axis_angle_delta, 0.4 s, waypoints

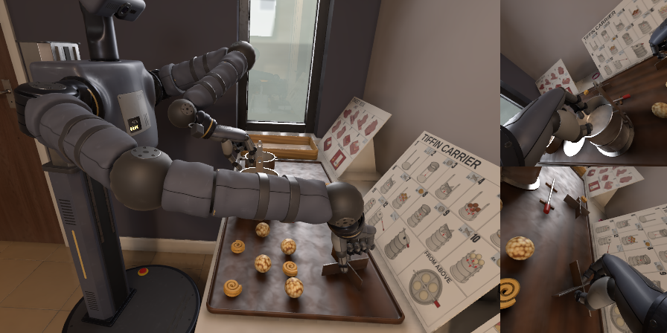R 713 -208 33, 16 -6 -99, 35 94 0, 9, tips 15 30 125, 15 64 125, 6 44 74, -10 40 66, -21 39 60. L 437 8 153, 29 16 -94, -85 -41 -33, 15, tips 15 -32 125, 24 -62 126, 6 -62 125, -10 -40 66, -21 -39 60. Base. Camera 574 -708 454, -15 91 -39, 98 18 3

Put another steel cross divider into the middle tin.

right position: 0.0 0.1 -0.2; rotation: -0.71 -0.70 -0.04 0.1; gripper: 0.0; thumb: 0.0 0.9 0.0; index: 0.1 -0.9 0.0; middle: 0.0 0.0 0.0; ring: 0.0 0.0 0.0; little: 0.0 0.0 0.0
left position: 7.2 5.2 1.9; rotation: -0.04 0.39 -0.92 14.5; gripper: 1.5; thumb: 0.0 0.0 0.0; index: 0.0 0.0 0.0; ring: 0.0 0.0 0.0; little: 0.0 0.0 -0.1
base: 0.0 0.0 0.0
